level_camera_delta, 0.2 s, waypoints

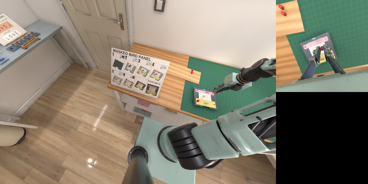R 577 588 324, 5 99 14, 94 0 -35, 14. Base. Head 20 62. Camera 1515, 0 88 47, 100 0 0

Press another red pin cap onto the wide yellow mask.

R508523427498500500486 B500500500
